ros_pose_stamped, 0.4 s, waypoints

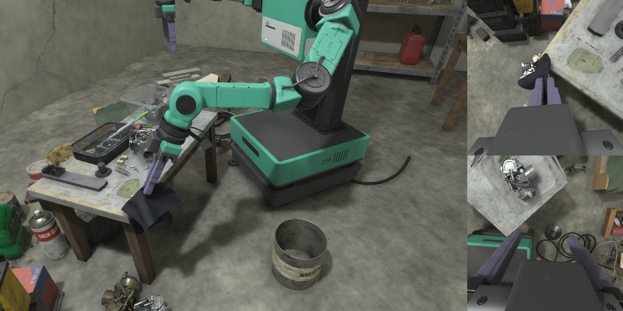R 425 -258 552, 0 0 -100, 0 -100 0, 80. L 654 293 380, 49 -1 -87, -7 -100 -3, 6. Camera 699 851 834, -36 -74 -57, -90 43 0
right_pose: {position: {x: 0.4254, y: -0.2583, z: 0.5524}, orientation: {x: 1.000, y: -0.001, z: 0.001, w: 0.001}}
right_gripper: {position: 0.0800}
left_pose: {position: {x: 0.6540, y: 0.2933, z: 0.3802}, orientation: {x: -0.966, y: 0.039, z: -0.254, w: 0.003}}
left_gripper: {position: 0.0057}

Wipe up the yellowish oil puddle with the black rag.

right_pose: {position: {x: 0.4252, y: -0.2584, z: 0.5525}, orientation: {x: 1.000, y: -0.001, z: 0.000, w: 0.000}}
left_pose: {position: {x: 0.6832, y: 0.2516, z: 0.3629}, orientation: {x: -0.965, y: 0.039, z: -0.258, w: 0.005}}
left_gripper: {position: 0.0072}
